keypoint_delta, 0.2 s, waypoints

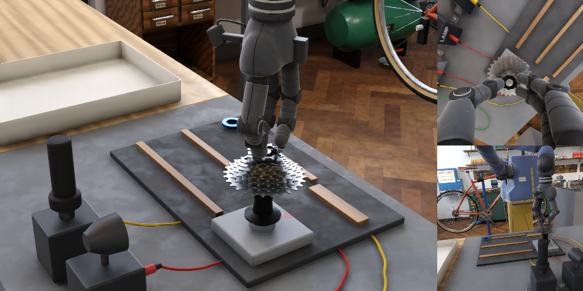R 70 455 870, 0 100 0, 42 0 91, 22, tips 0 -23 175, 15 21 177, -15 22 177. Camera 630, 0 47 88, 100 -1 0

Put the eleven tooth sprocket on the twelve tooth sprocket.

R500502500506499513495499488t500505499i500496499m500497500
